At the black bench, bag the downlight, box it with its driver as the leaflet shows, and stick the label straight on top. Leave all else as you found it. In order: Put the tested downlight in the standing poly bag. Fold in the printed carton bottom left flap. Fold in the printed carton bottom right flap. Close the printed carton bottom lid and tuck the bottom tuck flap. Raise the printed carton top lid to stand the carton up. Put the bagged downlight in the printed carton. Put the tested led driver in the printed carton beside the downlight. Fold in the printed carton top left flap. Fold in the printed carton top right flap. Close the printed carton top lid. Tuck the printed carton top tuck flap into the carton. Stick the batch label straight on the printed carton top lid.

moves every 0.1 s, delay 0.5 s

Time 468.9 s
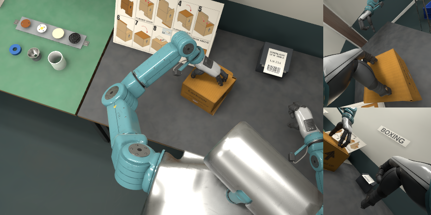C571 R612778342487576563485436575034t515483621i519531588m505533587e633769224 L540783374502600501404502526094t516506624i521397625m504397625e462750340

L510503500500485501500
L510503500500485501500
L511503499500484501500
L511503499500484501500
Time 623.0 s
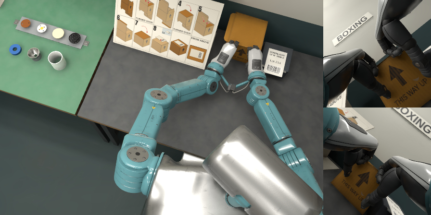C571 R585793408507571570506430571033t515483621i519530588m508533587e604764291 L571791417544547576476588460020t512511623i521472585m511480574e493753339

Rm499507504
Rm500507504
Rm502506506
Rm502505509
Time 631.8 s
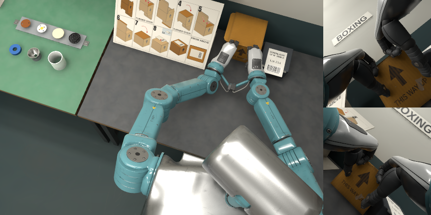C571 R585793408507572570506430571034t515483621i519530588m507534584e604763291 L571791418544547576476588459018t511508624i521473585m511477571e493753339

R504510509m502503507 Lt494490501
Rm502503507 Lt495489501
Rm502503507 Lt495493501m500501501
Rm502504507
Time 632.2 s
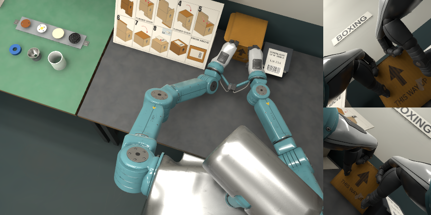C571 R586793408507571570507430571034t515483621i519530588m504533586e604763291 L571791418544547576476588459020t507510623i521473585m511477570e493753339

Rm501505506
Rm500506505
Rm498506504
Rm497506504
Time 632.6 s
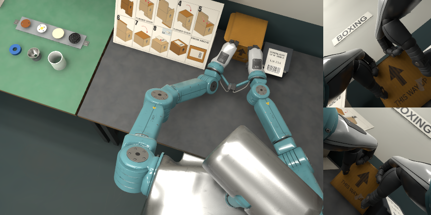C571 R585793408507571570507430571033t515483621i519530588m506532587e604763291 L571791418544547576476588459019t504509622i521473585m511477570e493753338

Rm497506504
Rm498506506
Rm499505508
Rm500504509
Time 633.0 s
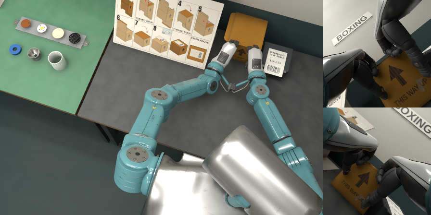C571 R585793408507571570506430571033t515483621i519530588m507533586e604763291 L571791418544547576476588459019t503509622i521473585m510477570e493753339

Rm501503508
Rm502503508
Rm502503507
Rm502502507
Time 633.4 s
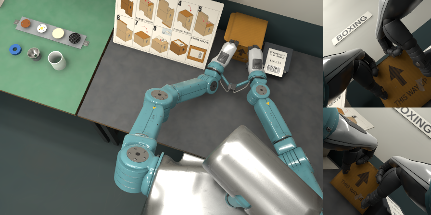C571 R586793408507571570507430571034t515483621i519530588m504534584e604763291 L571791418544547576476588459019t503509622i521473585m510477570e493753339

hold
hold
Rm499504505
Rm498505504
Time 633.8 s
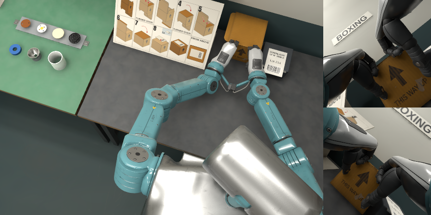C571 R585793408507571570507430571033t515483621i519530588m506533587e604763291 L571791418544547576476588459019t503509622i521473585m510477570e493753339

Rm497506503
Rm498507503
Rm498507505
Rm500505507
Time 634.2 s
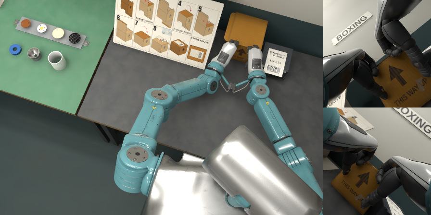C571 R585793409507571570506430571033t515483621i519530588m507532587e604763291 L571791418544547576476588459019t503509622i521473585m510477570e493753339

Rm501504509
Rm502503508
Rm502503507
Rm502502507 L502510510
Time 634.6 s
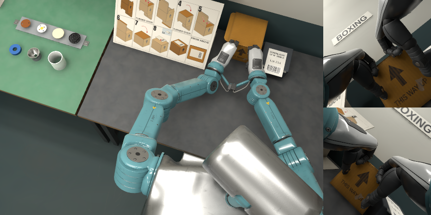C571 R586793408507572570507430571034t515483621i519530588m504534584e604763291 L571791418544547576476588459019t503509622i521473585m510477570e493753339

hold
Rm501501506
Rm500502506
Rm499503506
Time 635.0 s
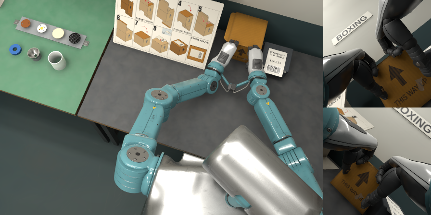C571 R585793408507571570507430571034t515483621i519530588m505534586e604763291 L571791418544548576476588459019t503509622i521473585m510477570e493753339

Rm497504505
Rm497505504
Rm498506504
Rm499507504
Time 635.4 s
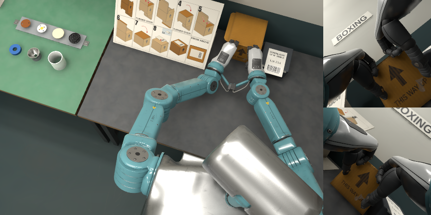C571 R585793409507571570506430571033t515483621i519530588m507532587e604763291 L571791418544548576476588459019t503509622i521473585m511477570e493753339

Rm501507505
Rm502506506
Rm502504509 Lt492492500
Rm502503508 Lt493489501
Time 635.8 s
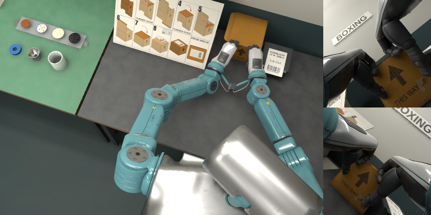C571 R585793409507572570507430571033t515483621i519530588m504533586e604763291 L571791418544548576476588459019t503509622i521473585m511477570e493753339

Rm501502507 Lt494485502
Rm501502506
Rm499501506 Lt496485502
Rm498501506 Lt496483502m500501500
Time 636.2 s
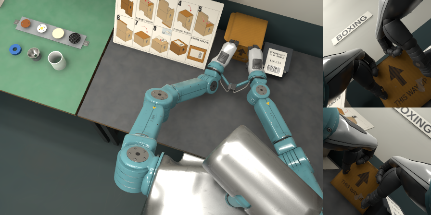C571 R585793408507571570507430571034t515483621i519530588m506534585e604763291 L571791418544548576476588459019t503509622i521473585m511477570e493753339

hold
Rm498503505 Lt489497498
Rm498504504
Rm498505503
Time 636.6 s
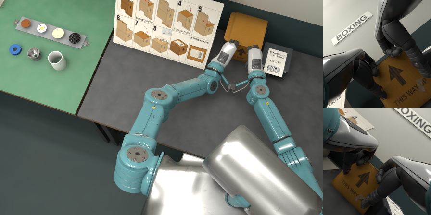C571 R585793409507571570506430571033t515483621i519530588m507533587e604763291 L571791418544548576476588458018t502508622i521473585m510476570e493753339

Rm500506503 Lt492495499m500501501
Rm502507504 Lt494492500
Rm502506506 Lt495488501
Rm502505508
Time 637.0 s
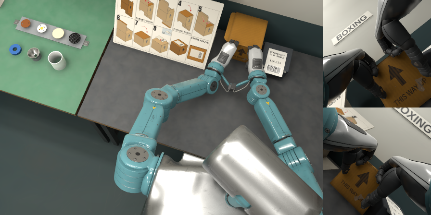C571 R585793409507572570507430571033t515483621i519530588m504532587e604763291 L571791418544548576476588459019t497509621i521473585m510476569e493753339

Rm502504509
Rm502503508
Lt492489500
Rm498502507
